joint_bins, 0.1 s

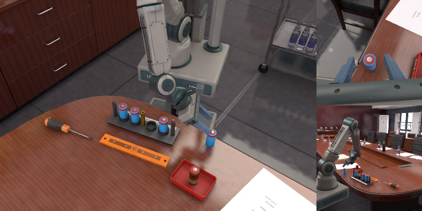R joints 13 30 30 124 53 40 48, 431 240 868, -13 70 -70, 98 18 0, 58. Torso joints 441. Camera 1170 320 1682, -67 -23 -71, -33 94 0

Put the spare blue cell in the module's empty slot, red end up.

127 130 128 128 129 126 127 134 128
